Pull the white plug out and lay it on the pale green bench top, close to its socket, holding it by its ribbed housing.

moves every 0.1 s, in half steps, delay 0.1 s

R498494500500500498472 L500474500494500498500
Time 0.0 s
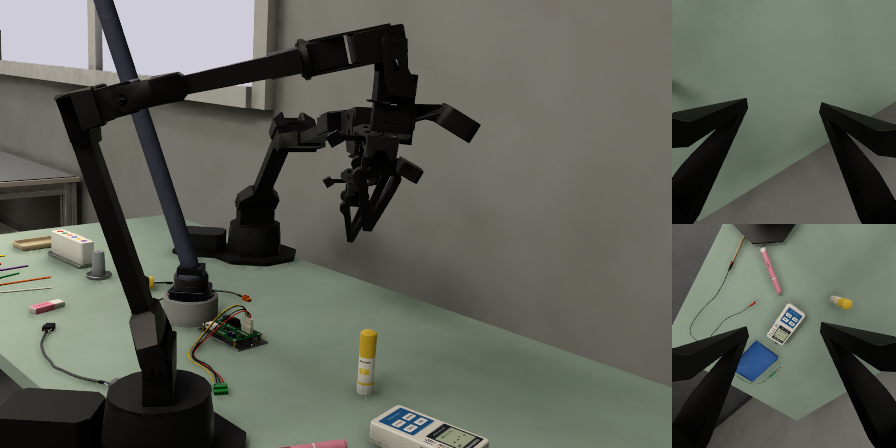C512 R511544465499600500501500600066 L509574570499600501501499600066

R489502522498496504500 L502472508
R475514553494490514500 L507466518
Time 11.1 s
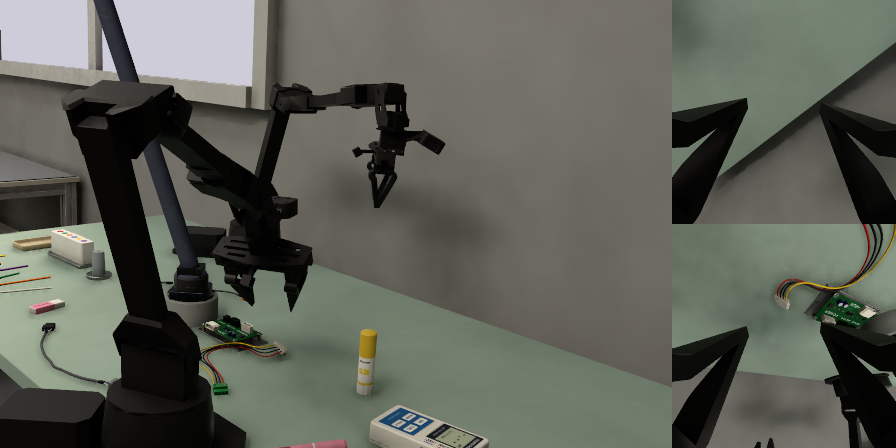C512 R477592530517588545405501533066 L522564600498600502501498600066

hold
hold
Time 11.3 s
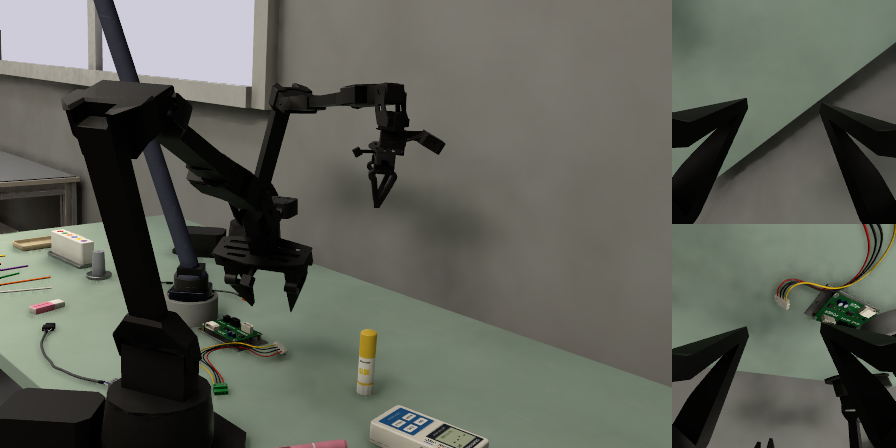C512 R477592530517588545405501533066 L522564600498600502501498600066

hold
hold
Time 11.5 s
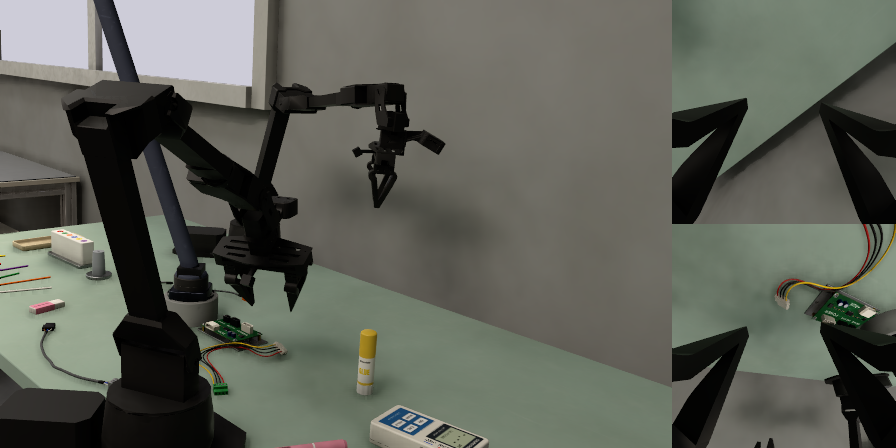C512 R477592530517588545405501533066 L522564600498600502501498600066

hold
hold
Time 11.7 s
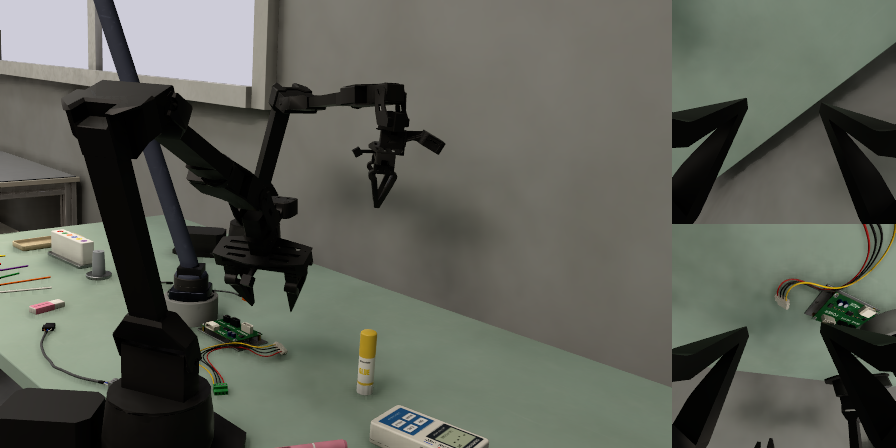C512 R477592530517588545405501533066 L522564600498600502501498600066

done
